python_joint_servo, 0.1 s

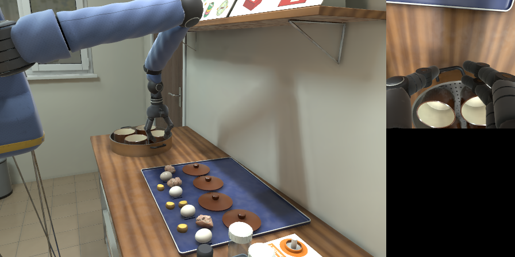R joints 107 19 -126 106 -56 2 15, 734 -33 125, 8 2 -100, -94 35 -7, 42, tips 0 -33 177, 15 32 178, -15 32 179. Torso joints 788. Base. Camera -81 -1188 599, 64 71 -29, 74 -67 2
arm.servo_j([1.865, 0.328, -2.192, 1.858, -0.969, 0.040, 0.262])
arm.gripper.move(0.042)
arm.move_thumb(0.000, -0.033, 0.177)
arm.move_index(0.015, 0.032, 0.178)
arm.move_middle(-0.015, 0.032, 0.179)
torso.move(0.788)
base.move(0.000, 0.000, 0.000)

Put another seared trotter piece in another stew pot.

arm.servo_j([1.869, 0.409, -2.219, 1.915, -0.976, 0.032, 0.225])
